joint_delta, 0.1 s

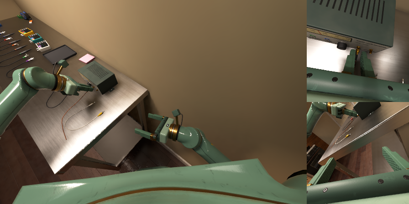R joints -6 23 -34 121 -126 32 -35, 343 12 873, 46 87 -19, 75 -50 -43, 110. L joints 38 52 -31 95 -124 74 -44, 553 288 899, 41 -48 -78, -71 -71 6, 13. Torso joints 321. Head -6 57. Camera 142 -7 1344, 55 -5 -84, -10 -100 0

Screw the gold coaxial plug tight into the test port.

L511478512428584531452500
